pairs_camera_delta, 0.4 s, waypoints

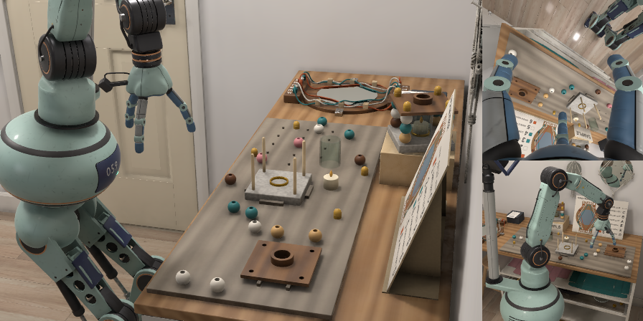R -186 -62 1574, 3 91 42, 25 -41 88, 142, tips 0 -82 147, 71 41 147, -71 41 147. Base. Camera 1640, -3 -91 -42

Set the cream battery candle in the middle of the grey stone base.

base forward=+12 left=+0 turn_left=-0.3
